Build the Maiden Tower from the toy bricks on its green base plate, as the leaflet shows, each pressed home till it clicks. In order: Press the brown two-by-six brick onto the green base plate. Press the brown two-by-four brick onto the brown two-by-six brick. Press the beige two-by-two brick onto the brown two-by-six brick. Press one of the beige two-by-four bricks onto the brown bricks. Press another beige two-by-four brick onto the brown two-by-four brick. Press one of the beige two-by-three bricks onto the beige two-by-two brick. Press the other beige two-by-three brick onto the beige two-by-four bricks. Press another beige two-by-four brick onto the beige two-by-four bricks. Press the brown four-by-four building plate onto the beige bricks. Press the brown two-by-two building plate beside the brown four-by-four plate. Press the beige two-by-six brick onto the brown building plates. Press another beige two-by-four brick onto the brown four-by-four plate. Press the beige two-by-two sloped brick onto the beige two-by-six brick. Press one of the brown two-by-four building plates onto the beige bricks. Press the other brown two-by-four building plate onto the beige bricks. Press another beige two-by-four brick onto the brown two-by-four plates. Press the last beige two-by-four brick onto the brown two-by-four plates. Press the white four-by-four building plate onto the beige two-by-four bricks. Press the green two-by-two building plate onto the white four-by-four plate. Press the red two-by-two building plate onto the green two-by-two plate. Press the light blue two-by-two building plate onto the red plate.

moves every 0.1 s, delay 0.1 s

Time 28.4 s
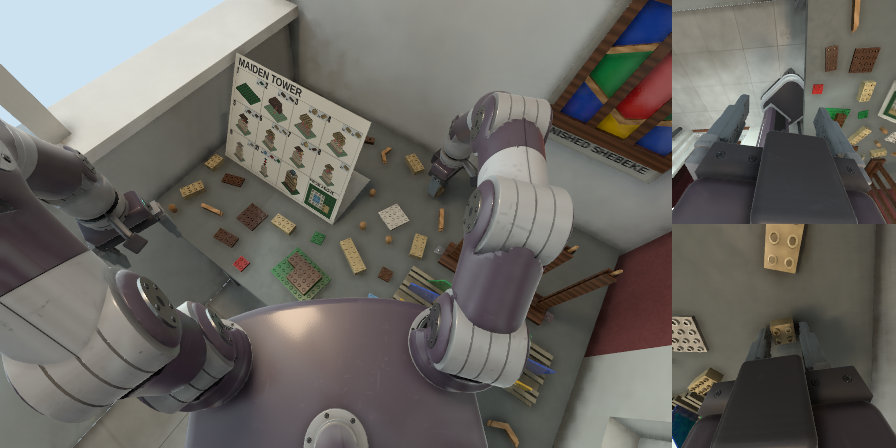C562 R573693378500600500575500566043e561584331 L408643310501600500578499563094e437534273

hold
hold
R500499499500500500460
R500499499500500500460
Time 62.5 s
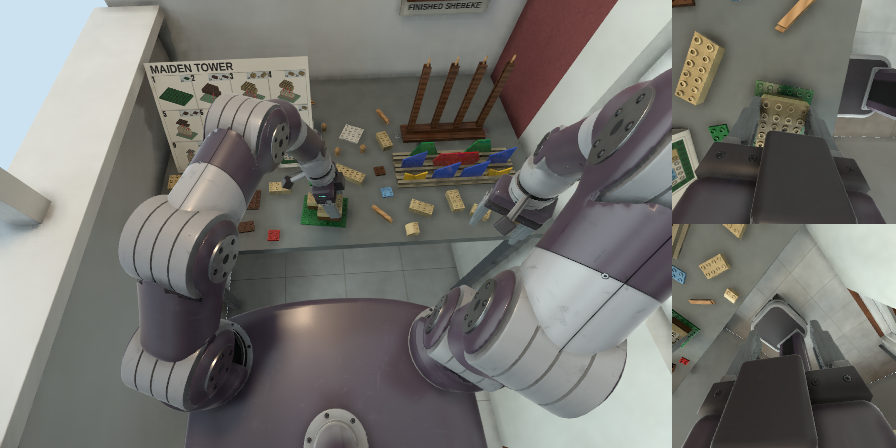C562 R579644320500600500585500448071e553537278 L498686361525597499493501400063e470576320

hold
hold
L499502499
L499502498
L500502498
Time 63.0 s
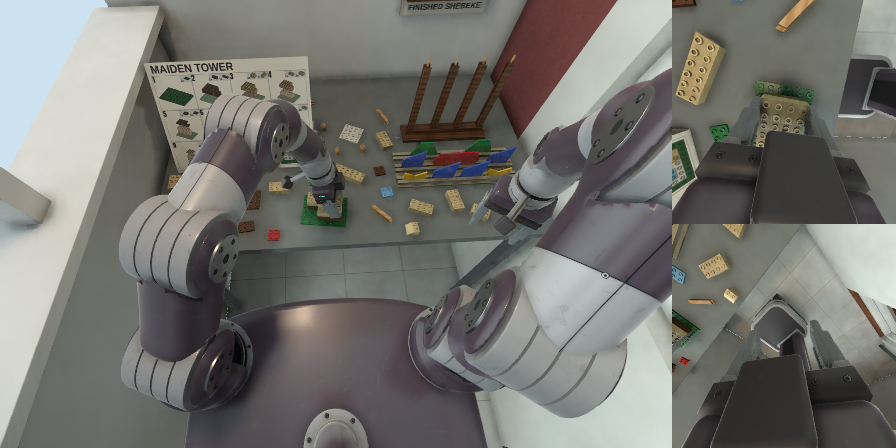C562 R579644320500600500585500448071e553537279 L498686362525597499493501400063e470576320

hold
L501502498
L501502499
L500502500
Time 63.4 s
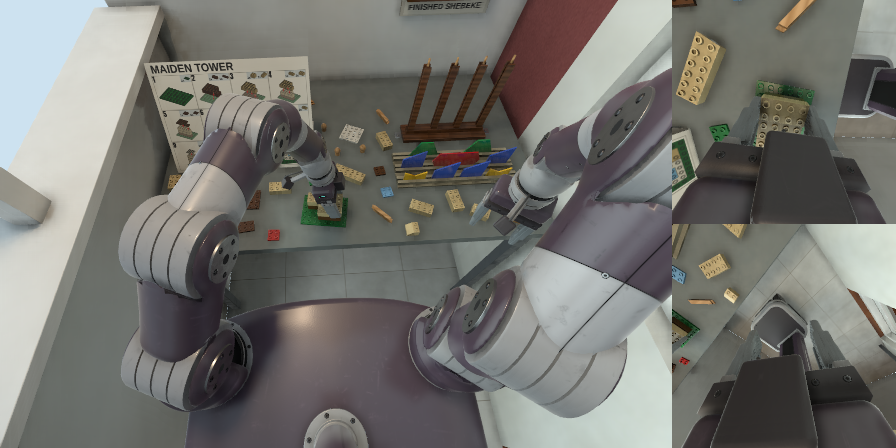C562 R579644320500600500585500448071e553537279 L498686361525597500493501400063e470576320

hold
L499503499
L499505499
L499507499499500500500
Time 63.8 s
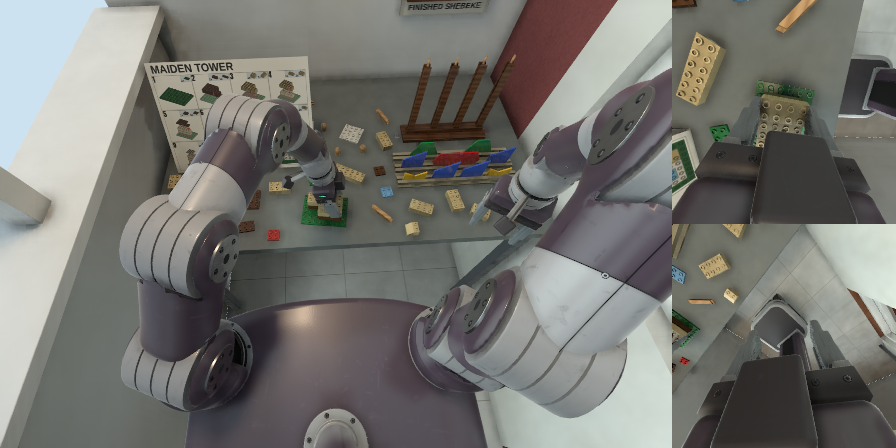C562 R579644320500600500585500448071e553537279 L498686362525597499493501400063e470577321

L499510499498500501500
L499512499496500501500
L499514499496500500500
L499515499498500498500
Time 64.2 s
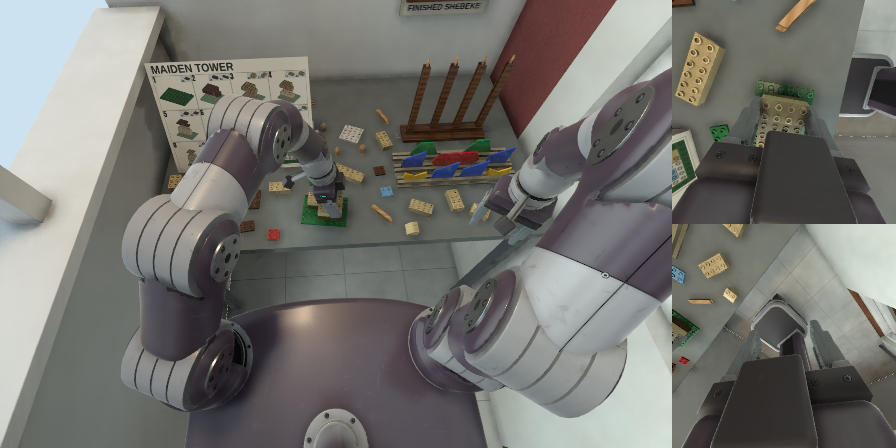C561 R579644321500600500585500448071e553537280 L498687362524597499493500400063e470577322

L499516499501500498500
L499516499503500499500
L499516499503500501500
L499515499
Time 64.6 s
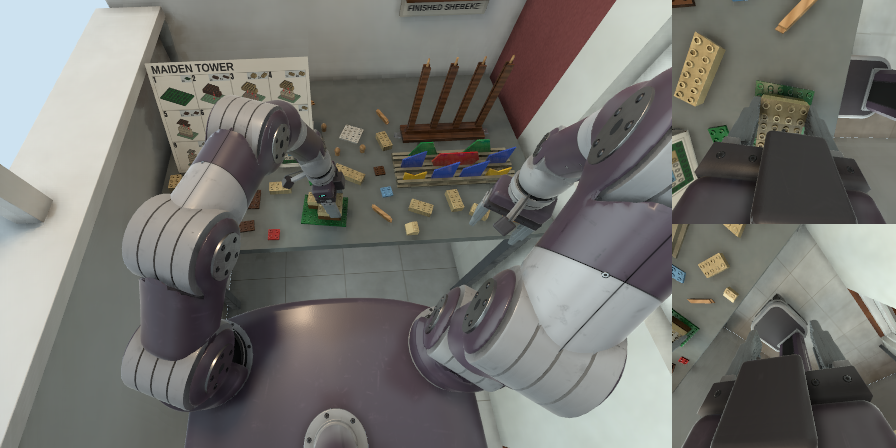C561 R579644321500600501585500448071e553537280 L498687363526597499493501400063e470578322

L499509499500500500500
L499503499498500500500
L498502499497500500500
hold
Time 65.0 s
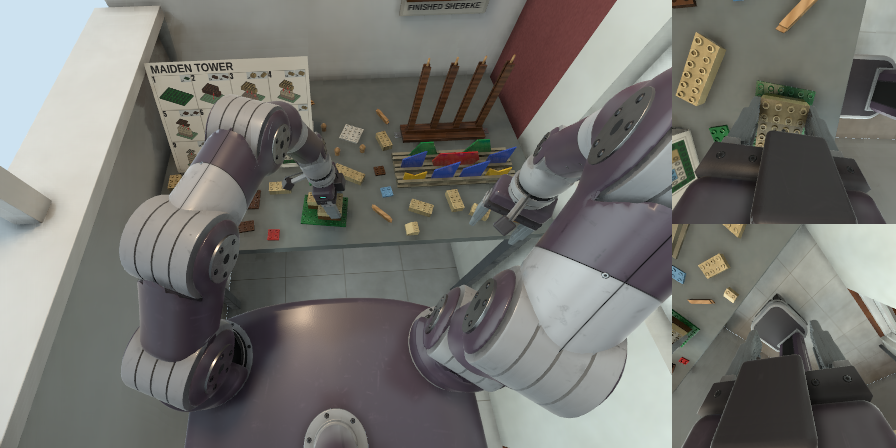C561 R579644320500600500585500448071e553537279 L498687362525597501493502400063e470577321

L499502498
hold
hold
L499498498
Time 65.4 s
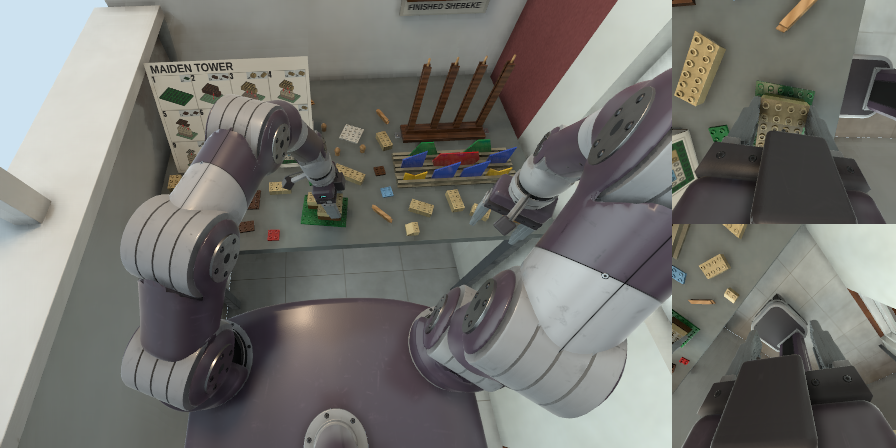C562 R579644320500600500585500448071e553537279 L498687362525597499493501400063e470577321

L499495498
L498495499
L498498499501501500500
L498501499
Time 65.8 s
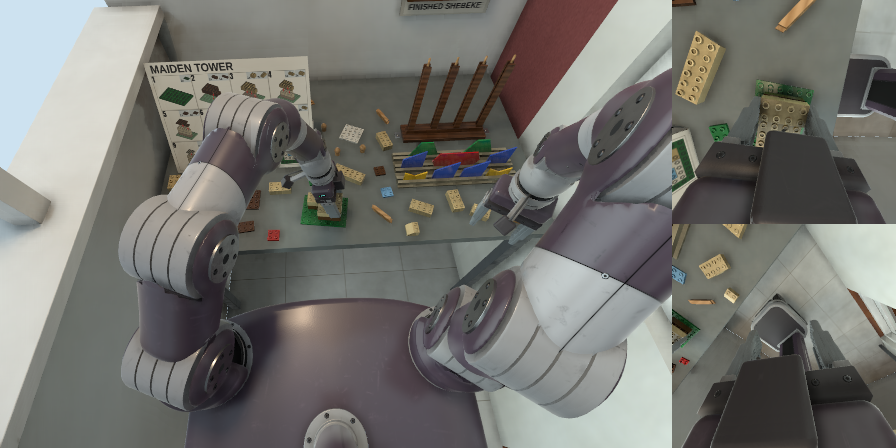C562 R579644320500600500585500448071e553537278 L498686361525597498493500400063e470576320

L499503500
L499503500
L500503500
L499501499
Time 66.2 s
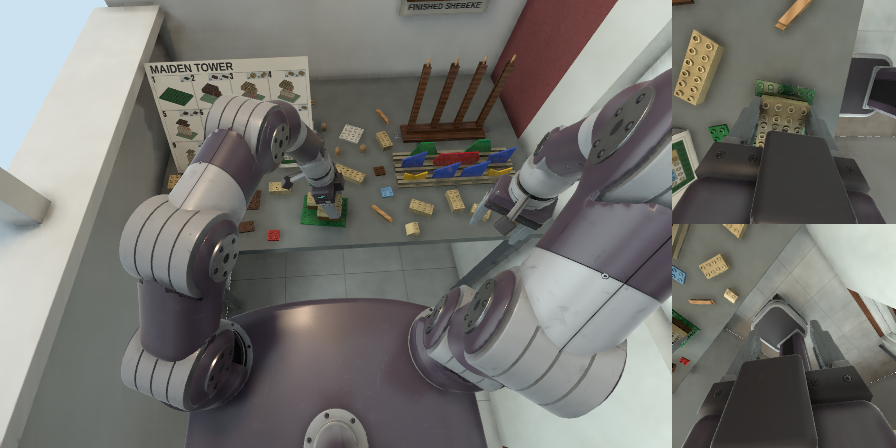C562 R579644320500600500585500448071e553537278 L497687361525597499492501400063e470577320

L498500499
hold
L500500498
hold
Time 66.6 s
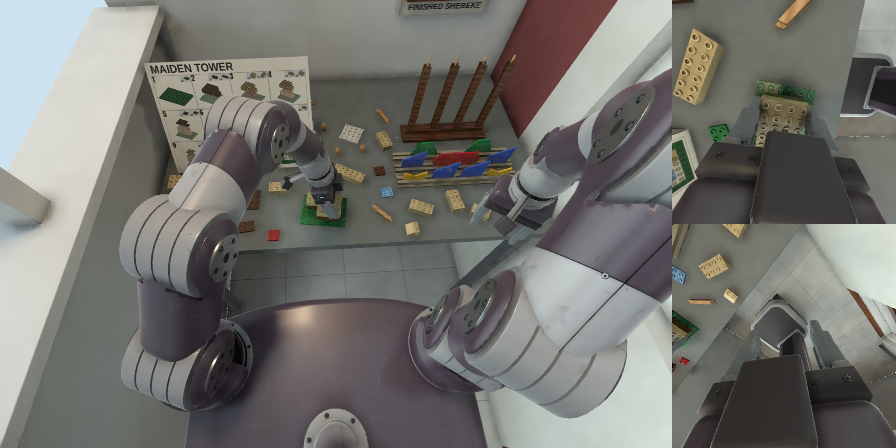C562 R579644320500600500585500448071e553537278 L497687361525597499492501400063e470577321

L501500498
L501500499
hold
L499500501
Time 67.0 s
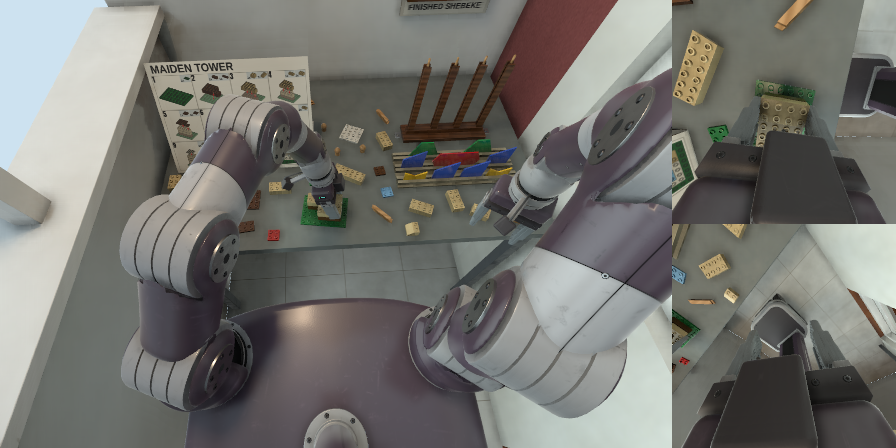C562 R579644320500600500585500448071e553537279 L498687361525597499492501400063e470577320

hold
hold
L499501498
L499503498
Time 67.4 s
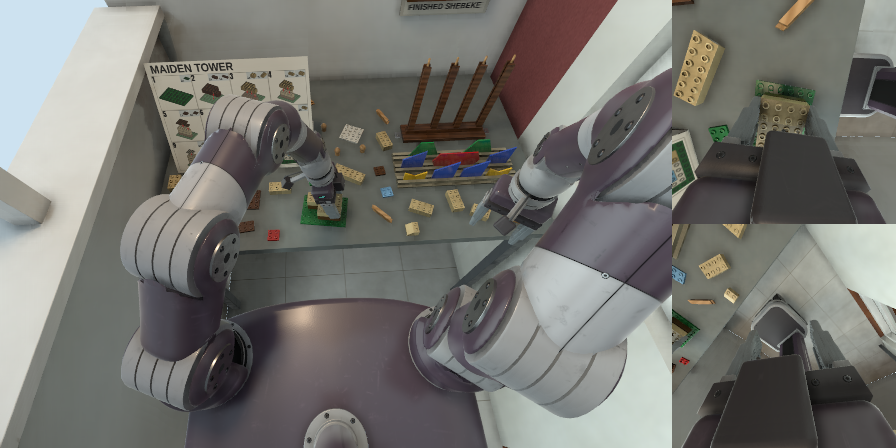C562 R579644320500600500585500448071e553537279 L498687362525597499492501400063e470577321

L499506498
L499508498498500501500
L499510498497500501500
L499512498
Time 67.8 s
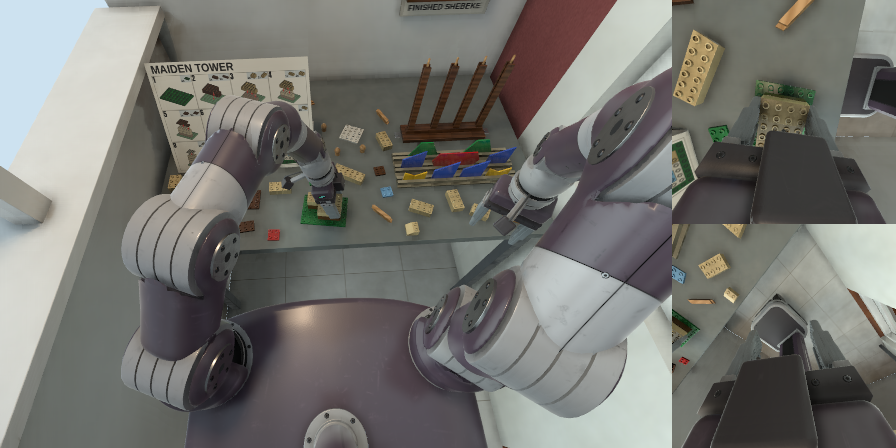C561 R579644320500600500585500448071e553537279 L498688362525597498492500400063e470578322

L499512498499500499500
L499513498502500499500
L499512498503500499500
L499512499503500501500
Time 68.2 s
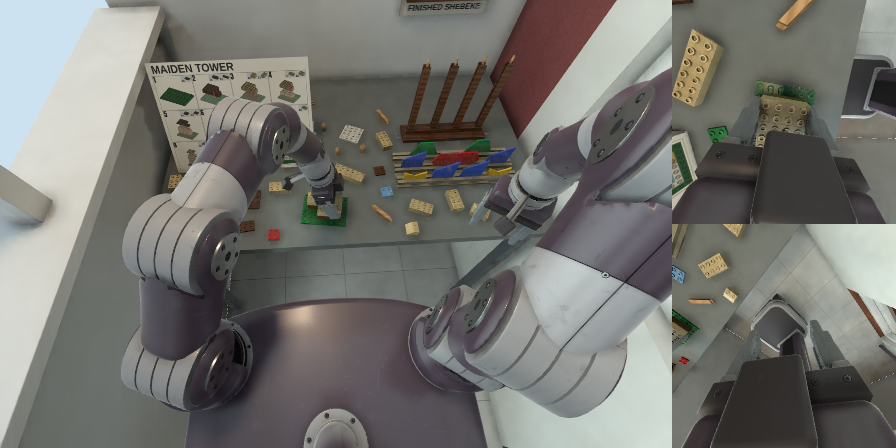C561 R579644321500600500585500448071e553537280 L497688363526597500493502400063e470579322

L499511499
L499506499500500501500
L499501498499500500500
L499500498
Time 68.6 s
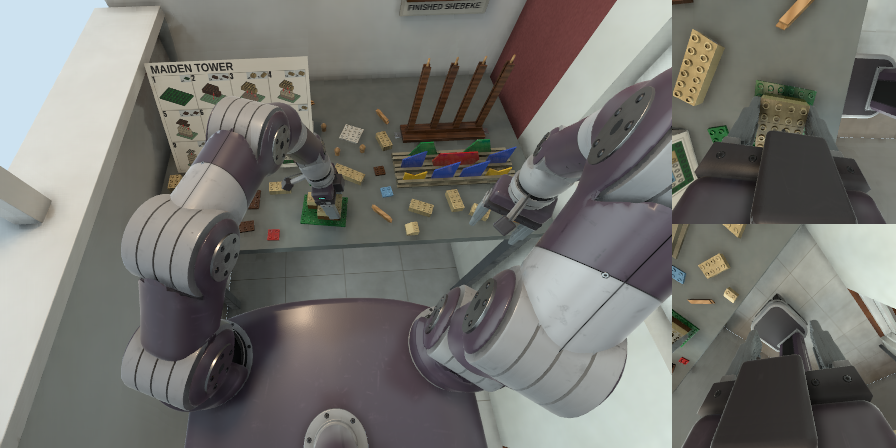C561 R579644320500600500585500448071e553537279 L497688362525597500493502400063e470578321

hold
hold
L499500498499500500514
L499500499499500500508
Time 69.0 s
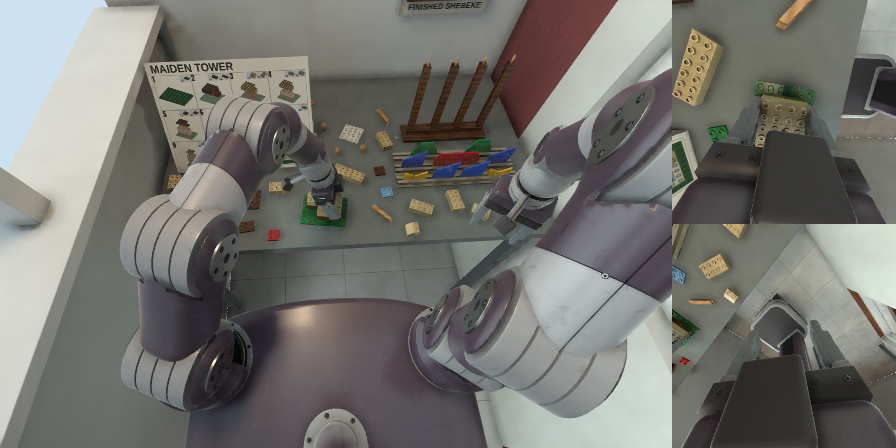C562 R579644320500600500585500448071e553537279 L497688361525597500493502400064e470578321

hold
hold
hold
hold
L499488499
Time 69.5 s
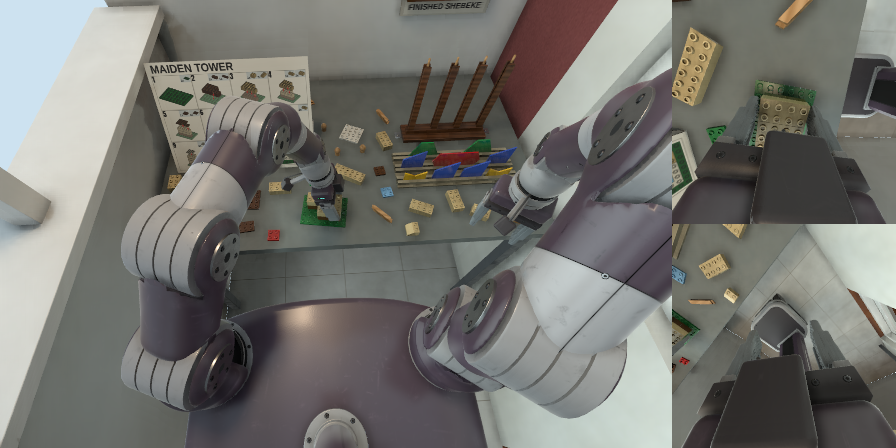C562 R579644320500600500585500448071e553537278 L497688361525597499493501400071e470578321

L497478499500499500500
L485477502500493500500
L469482505500485500488
L453487509500474499500
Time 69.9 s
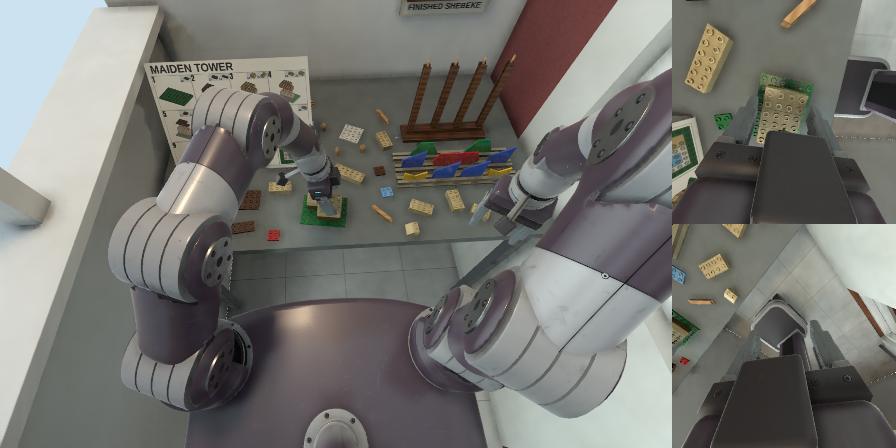C562 R579644320500600500585500448071e553537278 L493681362525597501500501400071e468573319

L444491511500466499500
L441494510499459499500
L441495510500455499500
L444497510500453500500
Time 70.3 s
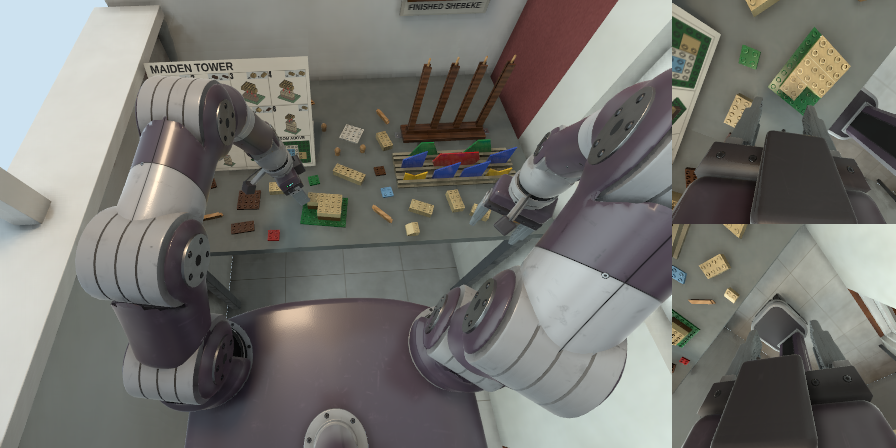C562 R579644320500600500585500448071e553537278 L471677366524596514549500413059e456567317

L447498510500453500500
L449500509500453500500
L451500509500453500500
L456500508501457501500
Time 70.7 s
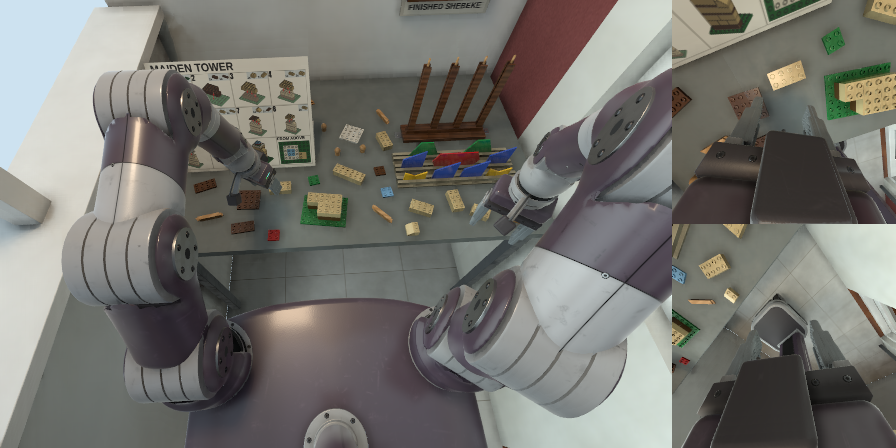C562 R579644320500600500585500448071e553537279 L448677371511596526593499464059e446564316

L461501506501461501500
L463501506501463501500
L462501506501463501500
L461501507501463501500
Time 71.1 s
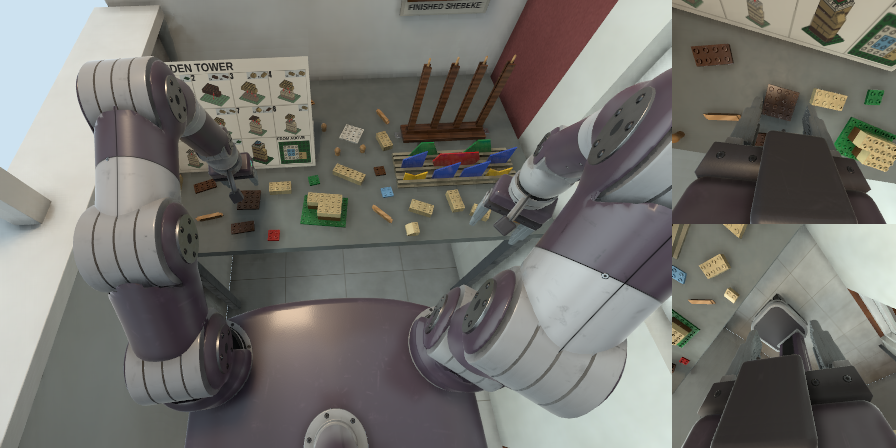C562 R579644320500600500585500448071e553537278 L432677373495596528598499520059e441563319

L458501508500460501500
L453501509500456501500
L447502510501453501500
L444503511501453502500
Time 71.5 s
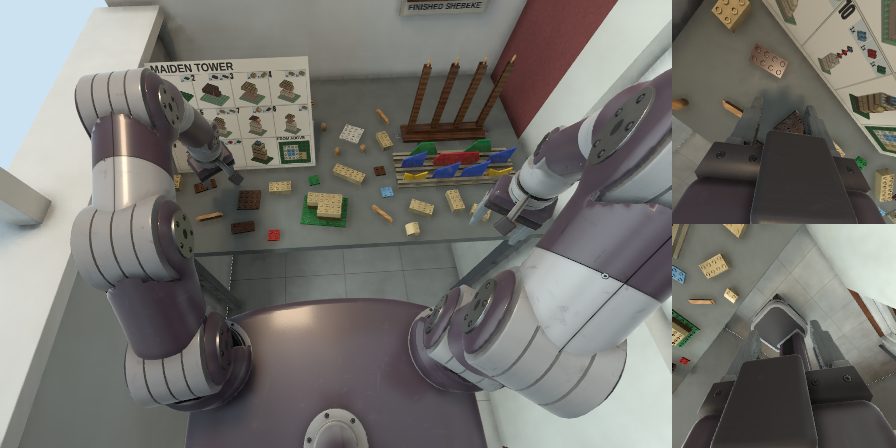C562 R579644320500600500585500448071e553537278 L414678377480596520570499572059e437568321

L442504511501455502500
L442506511500458502500
L446507510500465501500
L454508509501474502500
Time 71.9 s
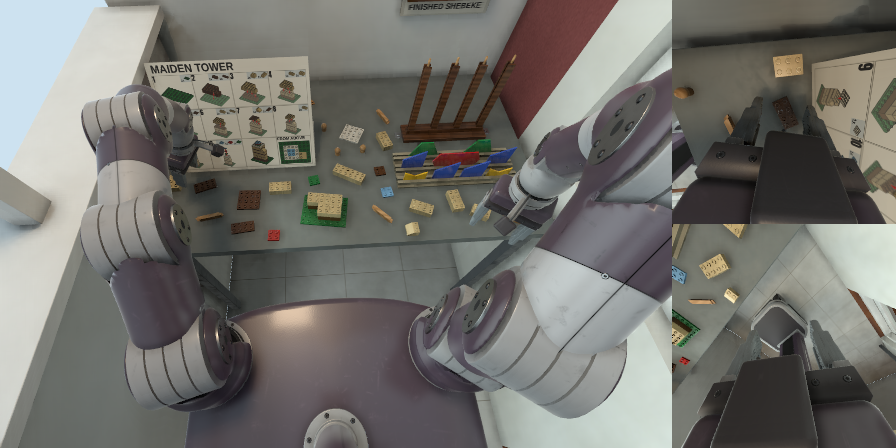C562 R579644320500600500585500448071e553537278 L390680382471596504513500599059e427581326

L467509506501483502500
L481510503501491501500
L492506501501496501500
hold
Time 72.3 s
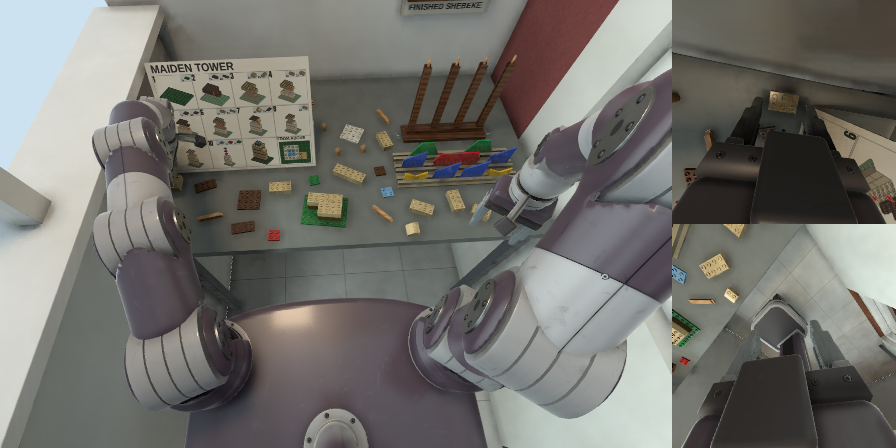C562 R579644320500600500585500448071e553537278 L378684384470595498492500600059e420595329

L500499500
hold
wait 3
L501499500
hold
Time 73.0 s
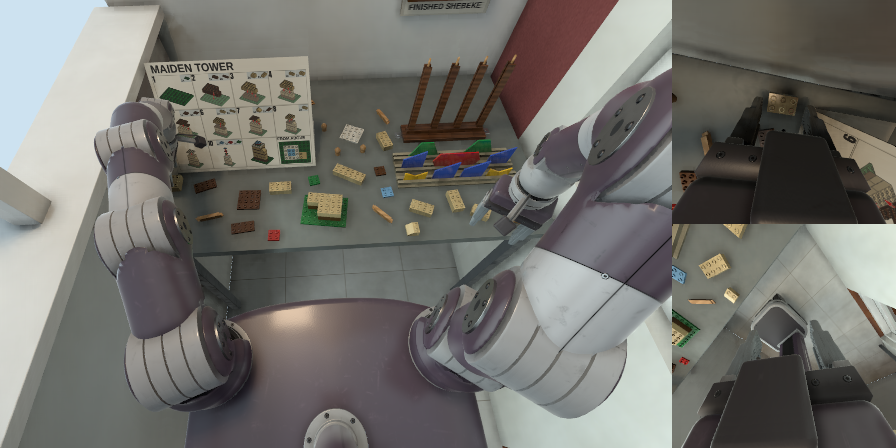C562 R579644320500600500585500448071e553537278 L378685384469595498491499600059e420596329

L501499499
hold
hold
L499505498
L498511498499499500500
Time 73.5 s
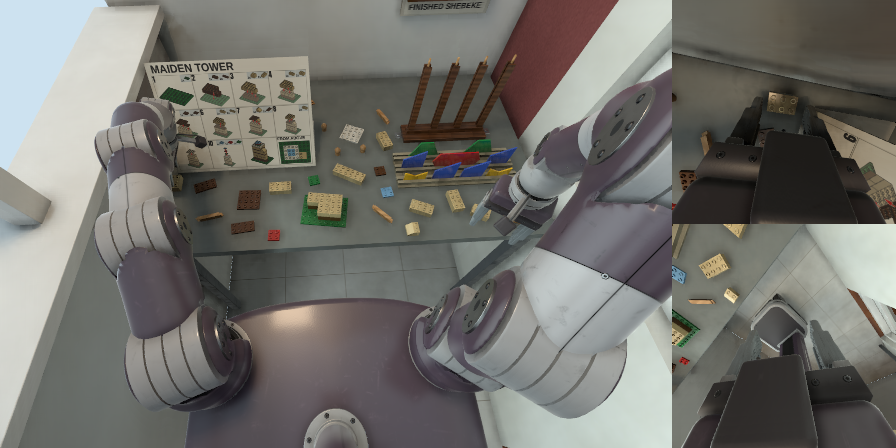C562 R579644320500600500585500448071e553537278 L378685384469595498491499600059e420596329

L498516498
L499517499
L500514499
L501509499
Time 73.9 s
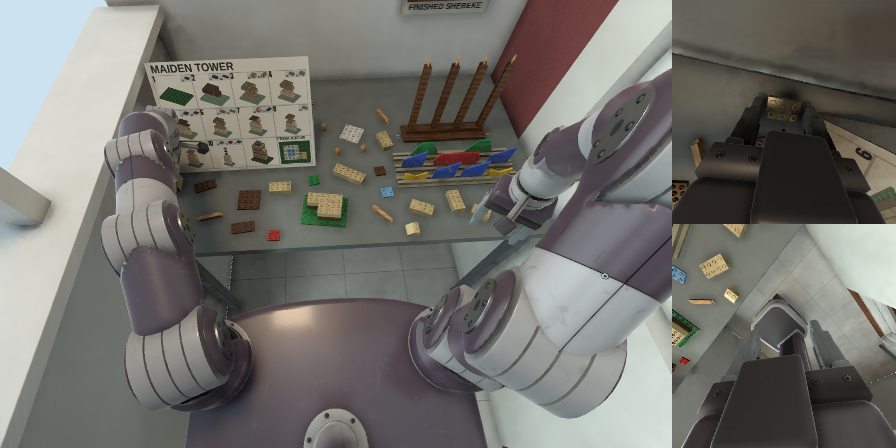C562 R579644320500600500585500448071e553537278 L377692383470595496490501600059e419602330

hold
hold
hold
L500499499501500500460
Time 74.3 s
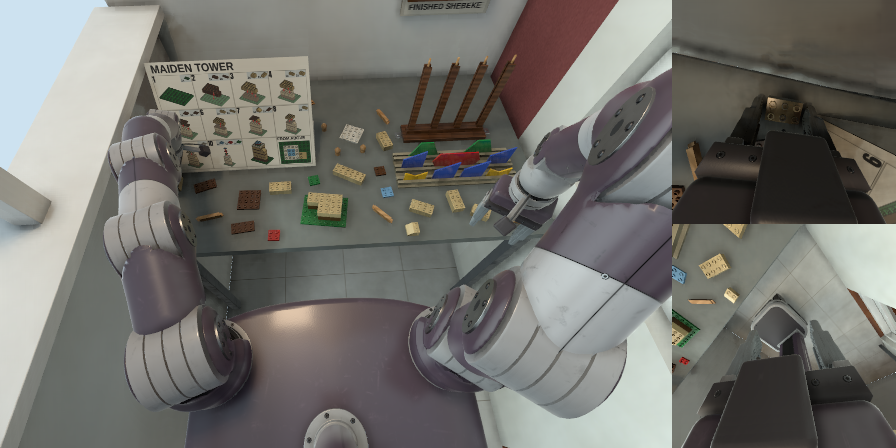C562 R579644320500600500585500448071e553537278 L378693384469595497490500600059e419605330

L500499499501500500460
L500499499500500500460
L500499499500500500490
L500499499500500500490
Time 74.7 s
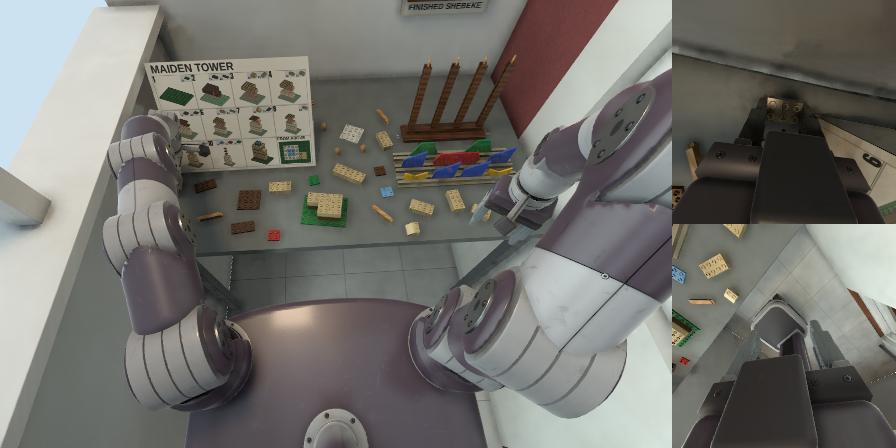C562 R579644320500600500585500448071e553537278 L377693384470595497490500600047e419604330

L500499499500500500490
L501499499
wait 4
L500487499
L502476499
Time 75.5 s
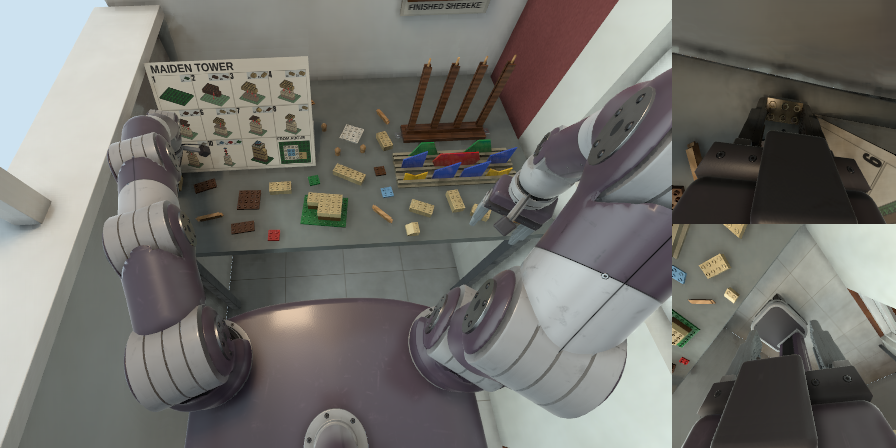C562 R579644320500600500585500448071e553537278 L378693384470595497490500600047e419604330

L510474497500503500500
L521479495500506500500
L536484493500512500500
L549486491499517500500
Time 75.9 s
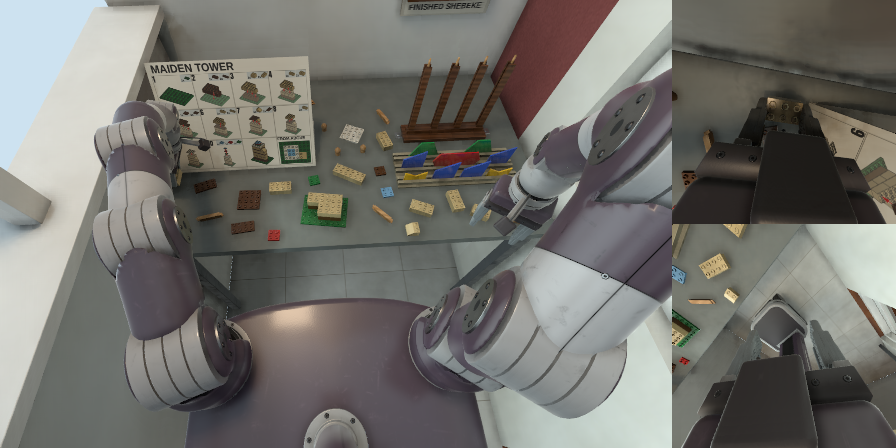C562 R579644320501600500585500448071e553537278 L382685383469595499495499600047e422593329

L557488489499523500500
L560489489499527499500
Re500501500 L561491489499531499500e530467491
L561492489499533499500
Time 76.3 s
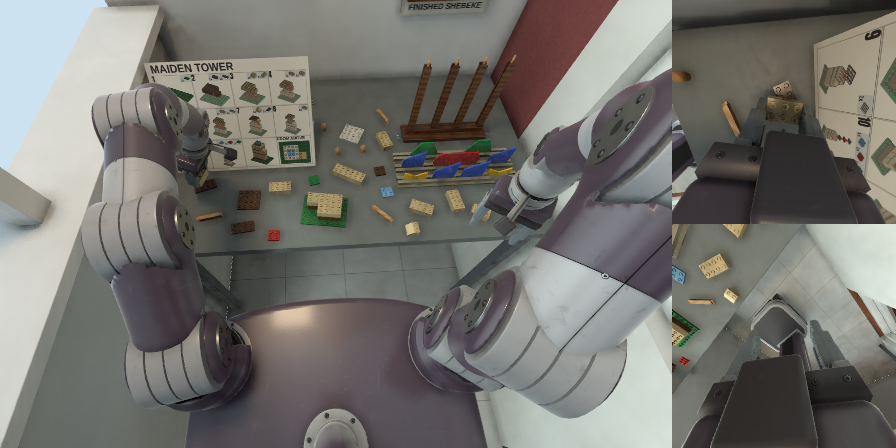C562 R579644320501600500585500448071e553537278 L404680379470595509526500596047e434577325

L562493489500535499500
L563494489500536499500
L563495489500537499500
L563495489499537499500
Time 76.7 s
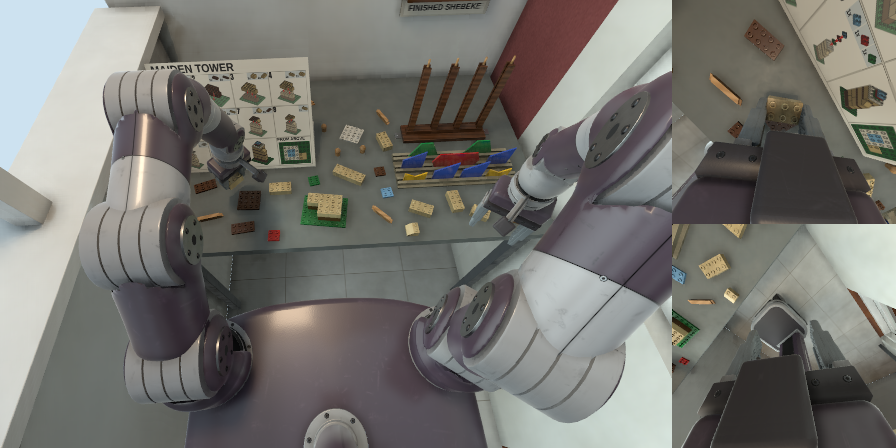C562 R579645320501600500585500448071e553538278 L430677376477595522569500572047e446567321

L563496488499536499500
L563497489500533499500
L563499489500531499500
L562501488500528500500
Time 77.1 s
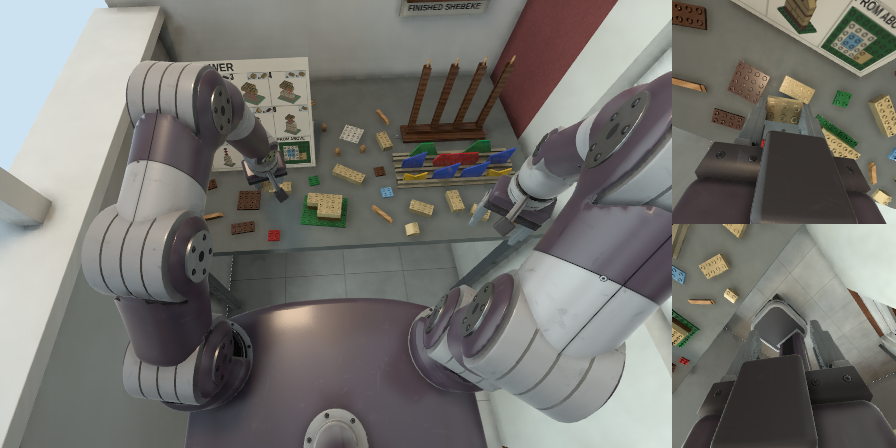C562 R579645320500600500585500448071e553538278 L456675372491595530596500529047e457562317

L554503489500522500500
L545504491500515499500
L531507494499510499500
L518509496
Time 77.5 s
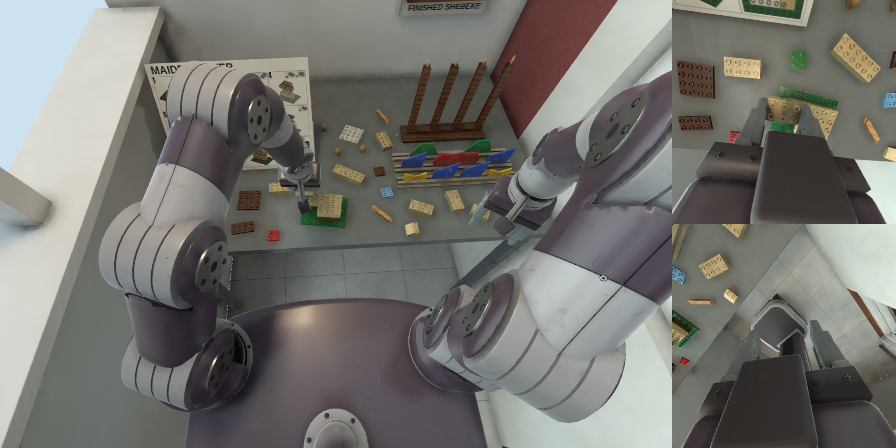C562 R579645320500600500585500448071e553538278 L478676368500595531600501497047e468562315

L507506498500502499500
hold
hold
hold
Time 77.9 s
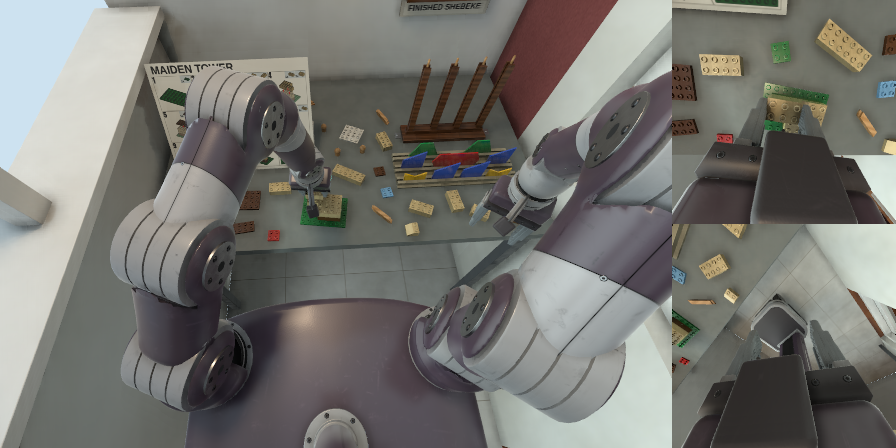C562 R579645320500600500585500448071e553538278 L483679367502595531600500493047e470564316

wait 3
L499499499
hold
hold
L500503498
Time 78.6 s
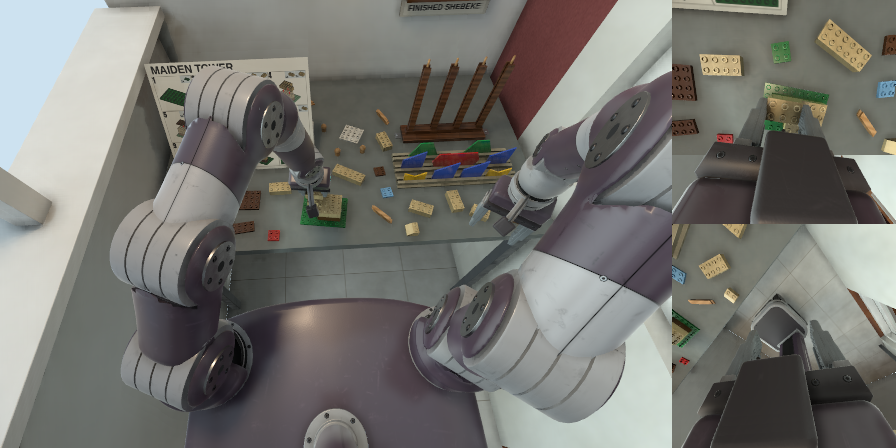C562 R579645320500600500585500448071e553538278 L483679367502595531600500493047e470564316

L501506497500501500500
L501506498
L500505498
L499504499
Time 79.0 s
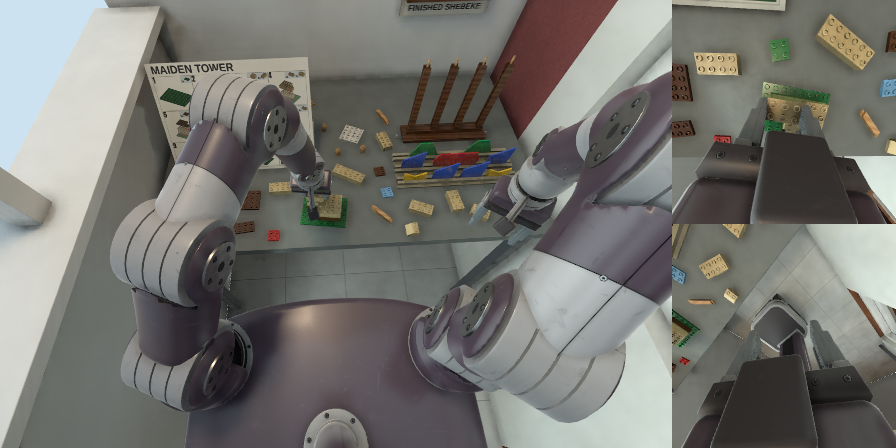C562 R579645320500600500585500448071e553538278 L484681367503595531600500492047e471566316

L499504499
L499506499501500501500
L499509499501500502500
L499510499499500502500
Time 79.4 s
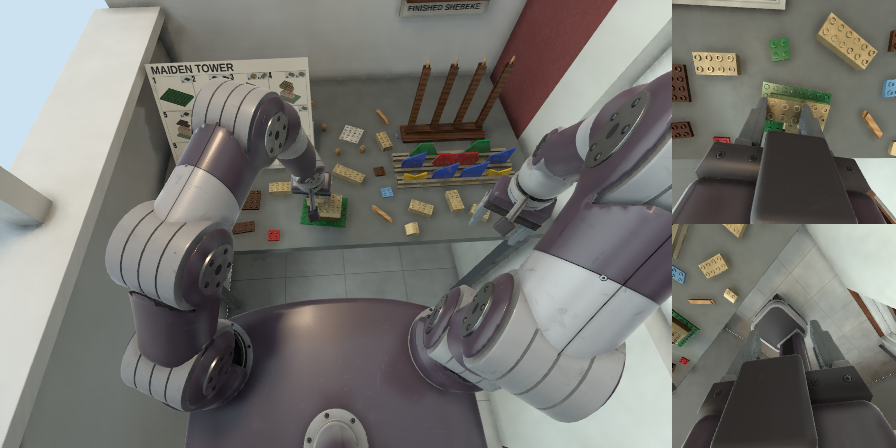C561 R579645320500600500585500448071e553538279 L484683367502595532600501492047e471568316

L499511499498500501500
L499512499498500499500
L499511499498500496500
L499511499499500497500
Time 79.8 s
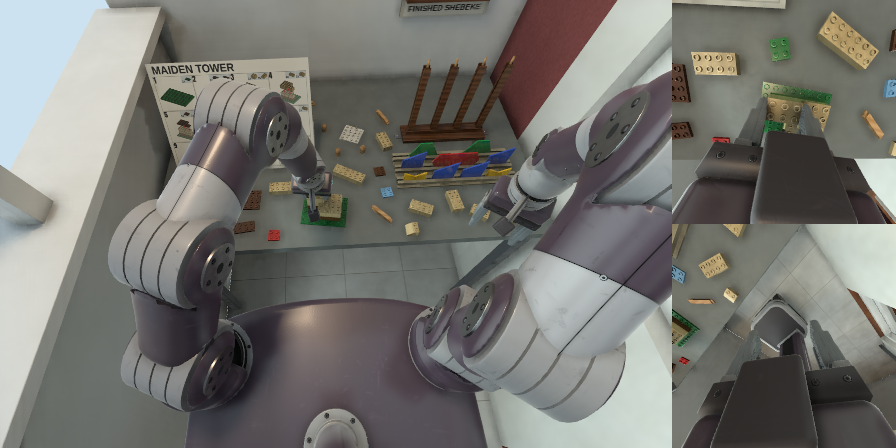C561 R579645320500600500585500448071e553538279 L484683368503595531600500492047e471568317

L499510499500499498500
L499505499500499500500
L499501499499500501500
L499500499499500502500
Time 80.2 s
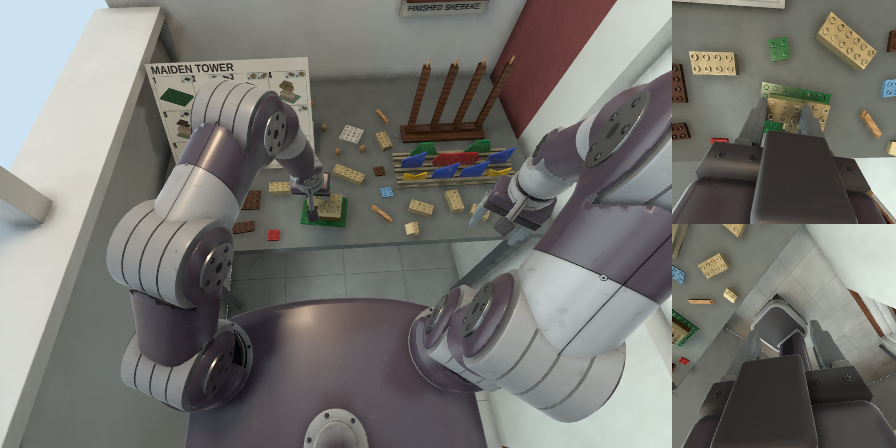C561 R579645320500600500585500448071e553538279 L484683367504595532600498492047e470568317

hold
hold
L499500499499500501514
L499500499499500501509
